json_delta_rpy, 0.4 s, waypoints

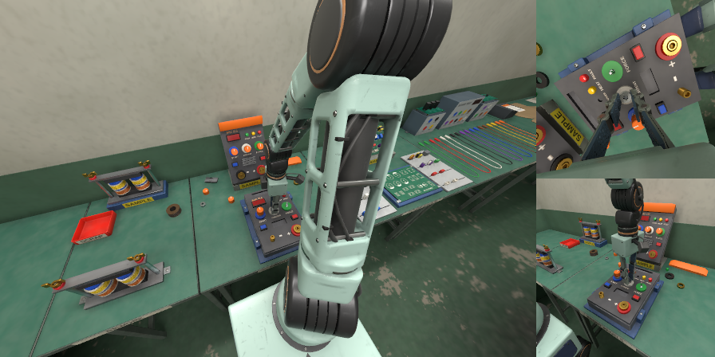R 371 -73 90, 0 1 -100, -97 23 0, 23. Base. Camera -6 105 681, 64 -26 -72, -37 -93 0

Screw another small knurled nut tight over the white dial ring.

{"arm": {"position": {"x": -0.4, "y": -0.8, "z": -0.1}, "rotation": {"roll": -0.9, "pitch": 0.4, "yaw": -50.8}, "grip": 0.11}, "base": {"forward": -0.2, "left": 0.1, "turn_left": 0.0}}
